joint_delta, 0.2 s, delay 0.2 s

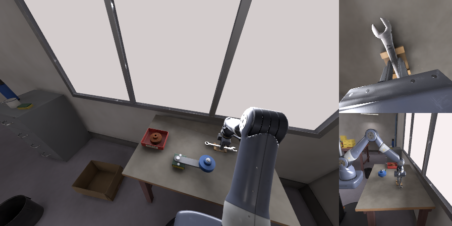R joints 5 53 73 0 54 -94, 585 -49 17, 0 -1 -100, -100 2 0, 17. Torso joints 468. Base. Camera 25 176 706, 75 21 -62, 27 -96 0

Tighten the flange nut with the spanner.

R476419557500523509483 B500500500
